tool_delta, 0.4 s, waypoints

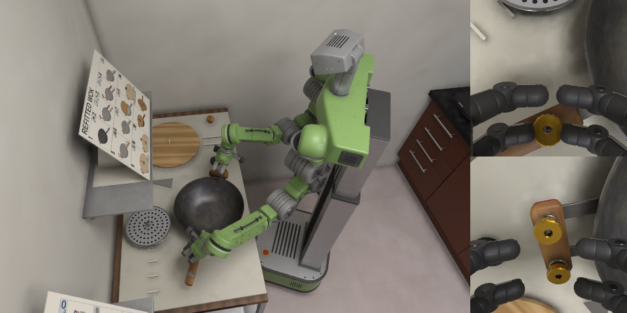R -37 1209 908, -18 98 6, -35 0 -94, 41, tips 19 -29 131, 18 28 131, -18 28 131, -18 -28 131. L -134 1217 530, -45 83 32, 59 0 81, 5, tips 18 13 127, 18 -8 126, -18 -17 129, -18 17 129. Base. Camera 1327, 2 78 63, 100 -2 0

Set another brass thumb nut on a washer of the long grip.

R500500500500500500499t500500500i500500500m500500500r500500500 L497500505t500500500i500500500m500509496r500490496 B500500500
